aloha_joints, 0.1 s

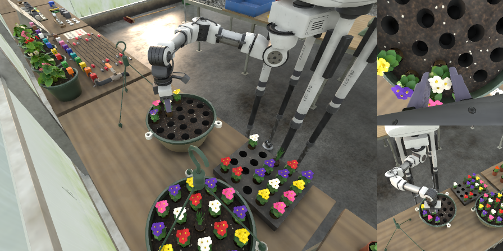R joints 47 100 -82 94 -78 97 -117, 769 13 1010, -1 1 -100, 26 97 1, 33. Torso joints 634. Base. Camera 910 635 1557, -23 -64 -73, -92 39 -5
[0.813, 1.754, -1.437, 1.634, -1.366, 1.690, -2.035, 0.30, 0.634, 0.000, 0.000, 0.000]

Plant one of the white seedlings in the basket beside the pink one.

[0.815, 1.742, -1.448, 1.642, -1.379, 1.679, -2.032, 0.44, 0.634, 0.000, 0.000, 0.000]
